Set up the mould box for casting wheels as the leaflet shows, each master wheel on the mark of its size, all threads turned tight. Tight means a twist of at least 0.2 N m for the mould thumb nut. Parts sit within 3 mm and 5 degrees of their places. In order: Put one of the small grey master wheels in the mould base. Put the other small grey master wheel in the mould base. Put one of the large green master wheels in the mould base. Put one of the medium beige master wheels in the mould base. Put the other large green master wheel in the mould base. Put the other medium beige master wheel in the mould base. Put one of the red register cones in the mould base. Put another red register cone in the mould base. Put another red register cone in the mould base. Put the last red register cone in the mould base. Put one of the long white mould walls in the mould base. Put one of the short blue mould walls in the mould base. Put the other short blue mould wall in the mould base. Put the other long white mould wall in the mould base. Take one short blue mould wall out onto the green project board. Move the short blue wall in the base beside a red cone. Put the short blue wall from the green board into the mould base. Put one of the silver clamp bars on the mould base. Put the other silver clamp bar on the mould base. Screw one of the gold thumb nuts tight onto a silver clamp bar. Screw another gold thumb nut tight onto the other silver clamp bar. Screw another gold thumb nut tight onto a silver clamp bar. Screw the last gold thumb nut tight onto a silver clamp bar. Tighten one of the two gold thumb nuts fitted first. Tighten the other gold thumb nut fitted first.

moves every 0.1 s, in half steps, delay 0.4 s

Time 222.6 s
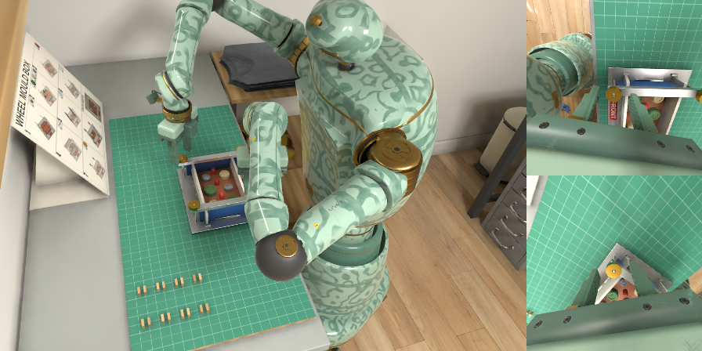C545 R458694466499600500539500592050e474615532 L510694433501600501401501485050e518659363

R523470616502446499500 L482472395498386499500
R522470610502448499500 L483472399498392499500
R520474598502454499500 L483474407498402501500
R516482572502466499500 L487480429498426501500
R510490545502478499500 L491488453498452501500
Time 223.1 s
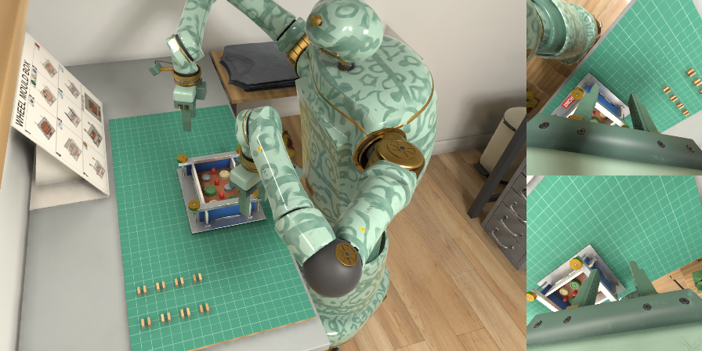C545 R463684491499600499500501600050e480615560 L505685409501600501450501413050e540645347

R506496521 L496494476498476501500
R502498508501496498500
hold
R501500502502500499500
hold
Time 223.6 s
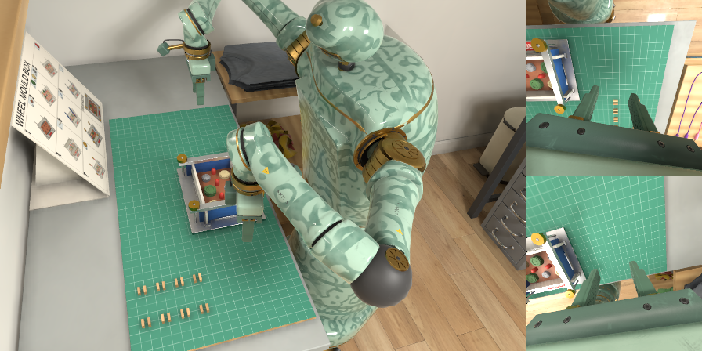C545 R466679507499600499473501596050e488620577 L502680393501600501507501400050e552641342

hold
hold
hold
hold
hold
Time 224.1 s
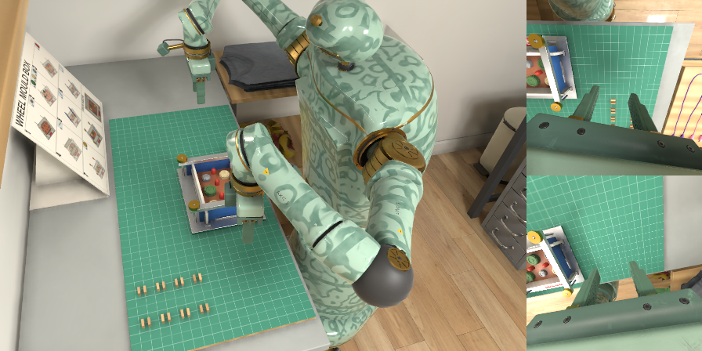C545 R466680508499600500473500596050e488620576 L502680393500600500507500400050e552641342

hold
hold
hold
hold
hold
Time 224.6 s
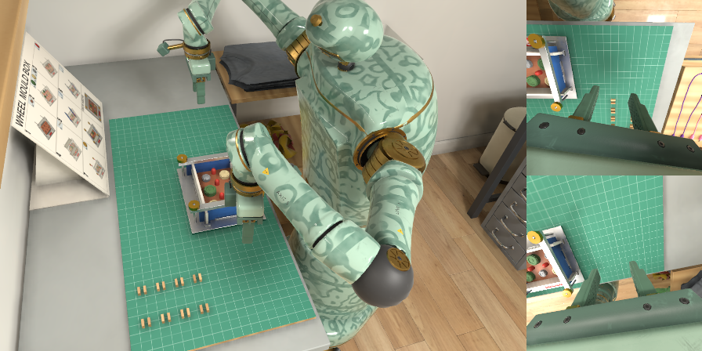C545 R466680508499600500473500596050e488620576 L502680393500600500507500400050e552641342

hold
hold
hold
hold
hold
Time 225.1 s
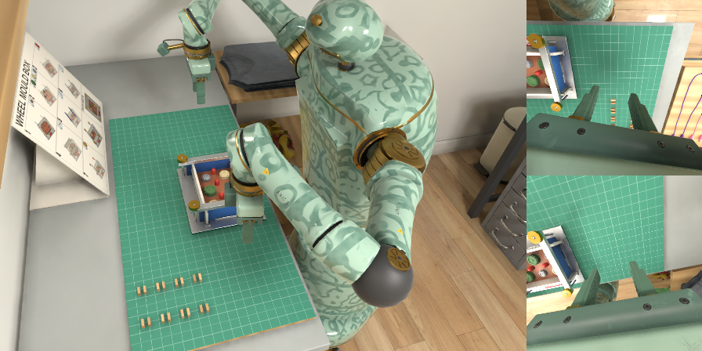C545 R466680508499600500473500596050e488620576 L502680393500600500507500400050e552641342

done
